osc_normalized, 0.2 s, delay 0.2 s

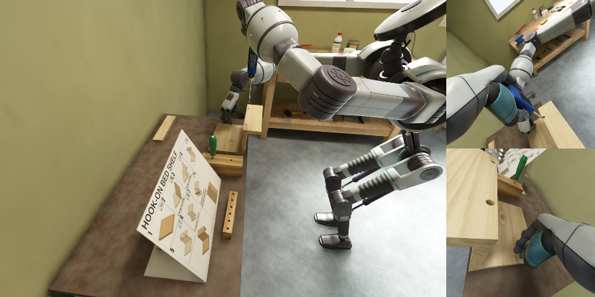R 818 -80 50, 0 1 -100, 53 85 0, 0, tips 19 60 144, 32 58 152, 4 61 154. L 713 -39 406, 1 0 -100, 9 100 1, 35, tips 21 -29 153, 30 -85 154, 6 -84 154. Base. Camera 718 1018 727, 9 -78 -62, -99 -13 1

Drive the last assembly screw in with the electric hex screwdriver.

[0.000, 0.000, 0.000, 0.000, 0.000, 0.000, 1.00, 0.000, 0.000, 0.000, 0.000, 0.000, 0.000, 0.000, 0.000, 0.000, -0.001, -0.007, -0.049, 0.000, 0.000, 0.000, 0.66, 0.000, 0.000, 0.000, 0.000, 0.000, 0.000, 0.000, 0.000, 0.000, 0.000, 0.000, 0.000]
